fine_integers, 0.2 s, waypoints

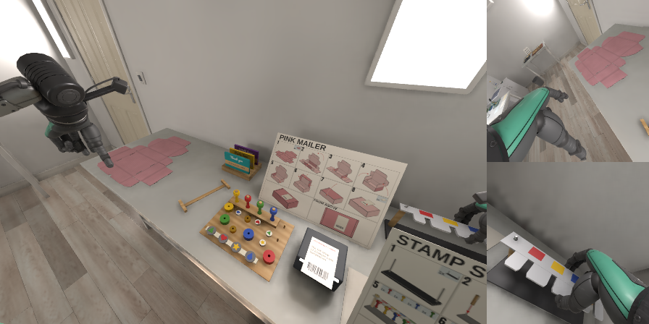R 493 -584 117, 1 1 -100, 91 -41 0, 54, tips 15 11 124, 23 80 125, 7 80 125, -10 43 56, -22 42 51. L 427 451 328, 1 0 -100, -42 -91 -1, 96, tips 15 12 123, 24 -106 124, 6 -107 125, -10 -40 66, -21 -39 59. Base. Head 9 31. Camera 121 13 568, 80 13 -58, 15 -99 -1
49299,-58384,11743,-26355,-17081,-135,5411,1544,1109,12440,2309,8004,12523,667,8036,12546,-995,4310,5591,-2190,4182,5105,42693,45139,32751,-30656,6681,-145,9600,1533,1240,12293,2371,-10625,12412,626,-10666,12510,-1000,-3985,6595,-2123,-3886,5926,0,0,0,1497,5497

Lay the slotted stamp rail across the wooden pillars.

49316,-58385,11703,-26361,-17081,-136,4023,1645,1909,12440,2309,7603,12523,667,7636,12546,-1004,4334,5568,-2154,4186,5117,42677,45165,32746,-30659,6682,-149,9600,1617,1231,12283,2376,-10622,12417,547,-10627,12502,-1004,-3990,6611,-2095,-3888,5925,5,10,0,1485,5496
